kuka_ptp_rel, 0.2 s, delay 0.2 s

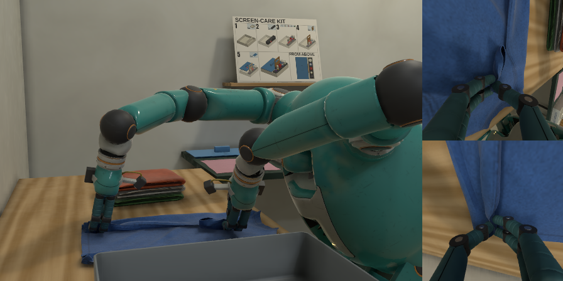R joints 128 13 -94 39 92 -87 -36, 651 28 25, 19 -25 -95, 5 97 -24, 0, tips 0 -5 146, 12 8 147, -12 6 146. L joints 123 92 -104 139 -72 35 -40, 369 117 32, 1 -59 -81, -15 -80 58, 0, tips 0 7 146, 12 -3 147, -12 -5 147. Torso joints 351. Base. Camera 711 1057 357, -30 -94 -14, -95 30 0

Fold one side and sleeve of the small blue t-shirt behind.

R: PTP_REL {A1 -0.01, A2 -0.13, A3 0.01, A4 -0.20, A5 -0.02, A6 -0.03, A7 -0.07}
L: PTP_REL {A1 0.00, A2 0.07, A3 -0.05, A4 -0.02, A5 0.13, A6 -0.01, A7 -0.20}
L: GRIP(0.4)
